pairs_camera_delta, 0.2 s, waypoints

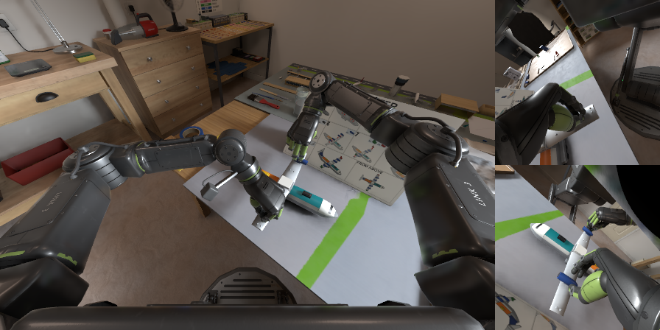R 185 -37 579, 1 65 76, -54 64 -55, 20, tips 15 29 124, 24 64 126, 7 65 125, -10 40 66, -22 39 59. L 46 140 458, 0 65 76, -85 -40 35, 0, tips 15 -42 124, 24 -50 125, 6 -50 125, -10 -42 60, -21 -40 55. Base. Head 0 49. Camera 532, 0 -65 -76

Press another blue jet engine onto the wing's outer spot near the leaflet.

R: position x=+0 y=+1 z=+0 grip=-7 thumb thumb_x=+0 thumb_y=+2 thumb_z=+0 index index_x=+0 index_y=-5 index_z=+0 middle middle_x=+0 middle_y=-5 middle_z=+0 ring ring_x=+0 ring_y=+0 ring_z=+0 little little_x=+0 little_y=+0 little_z=+0 | L: grip=+1 thumb thumb_x=+0 thumb_y=-3 thumb_z=-1 index index_x=+0 index_y=+2 index_z=+0 middle middle_x=+0 middle_y=+1 middle_z=+0 ring ring_x=+0 ring_y=+0 ring_z=+0 little little_x=+0 little_y=+0 little_z=+0 | base forward=+0 left=+0 turn_left=+0.0
